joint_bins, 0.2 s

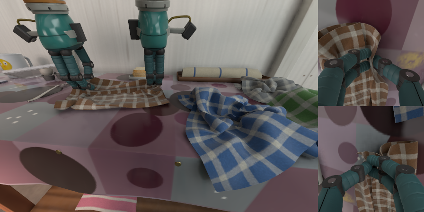R joints 120 35 -82 107 75 -82 -90, 475 52 847, 31 5 -95, -93 -17 -32, 0, tips 0 -7 144, 12 1 145, -12 1 146. L joints 84 80 -52 131 -103 88 77, 451 236 839, 22 2 -98, 97 11 22, 0, tips 0 8 146, 12 -7 147, -12 -7 147. Torso joints 376. Base. Head 6 29. Camera 185 9 925, 87 9 -48, 10 -99 0

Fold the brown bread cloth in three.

128 130 126 142 116 127 142 0 128 128 128 128 128 128 128 128 128 125 133 128 138 120 122 110 0 128 128 128 128 128 128 128 128 128 128 128 128 128 128 128
